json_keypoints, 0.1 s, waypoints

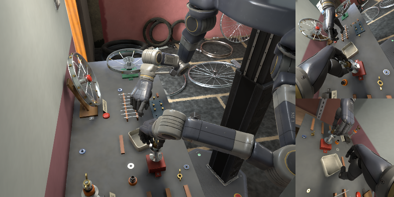R 414 -117 957, 13 12 -98, 76 63 18, 21, tips 16 22 106, 17 72 108, 6 44 74, -10 40 66, -22 39 60. L 452 44 963, 0 0 -100, 9 100 0, 17, tips 15 -28 124, 21 -62 125, 4 -59 126, -13 -58 122, -28 -58 109. Base. Camera 749 489 1617, -39 -66 -64, -86 51 0
{"right": {"points": [397.3, -130.4, 1074.7, 398.2, -129.3, 953.0, 428.9, -103.7, 960.3], "thumb": [16.4, 22.0, 106.1], "index": [16.6, 71.6, 107.8], "middle": [6.1, 43.6, 73.9], "ring": [-10.1, 40.0, 66.0], "little": [-21.7, 38.9, 59.6]}, "left": {"points": [452.2, 44.6, 1082.6, 453.6, 62.8, 962.5, 450.2, 25.7, 962.7], "thumb": [14.6, -28.0, 124.4], "index": [21.2, -61.8, 125.4], "middle": [3.9, -58.7, 126.0], "ring": [-12.6, -57.7, 121.7], "little": [-28.0, -58.4, 109.4]}, "base": [0.0, 0.0, 0.000]}

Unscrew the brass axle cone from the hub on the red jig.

{"right": {"points": [397.4, -130.3, 1074.6, 398.3, -129.3, 952.9, 428.9, -103.7, 960.0], "index": [16.7, 72.0, 108.0], "middle": [6.1, 43.5, 72.7], "ring": [-10.2, 40.0, 65.8], "little": [-21.2, 38.8, 58.9]}, "left": {"points": [452.2, 45.3, 1082.1, 452.8, 54.7, 962.0, 451.1, 34.8, 962.1], "thumb": [18.7, -61.9, 110.6], "index": [20.2, -47.3, 119.6], "middle": [4.4, -51.9, 121.5], "ring": [-12.6, -57.4, 121.7], "little": [-27.9, -58.0, 109.4]}}
